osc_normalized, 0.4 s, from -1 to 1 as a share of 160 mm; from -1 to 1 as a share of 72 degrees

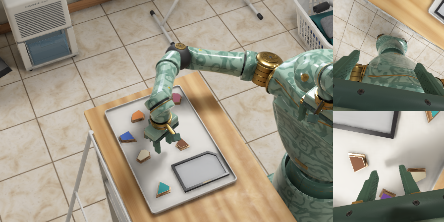R 580 -279 54, -1 1 -100, 99 10 0, 42. L 329 114 300, 0 0 -100, 0 -100 0, 110. Camera 1222 577 1530, -39 -50 -77, -76 65 -4

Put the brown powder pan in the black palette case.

[-0.095, 0.008, 0.047, 0.000, 0.001, -0.021, 0.24, 0.000, 0.000, 0.000, 0.000, 0.000, 0.000, -1.00]
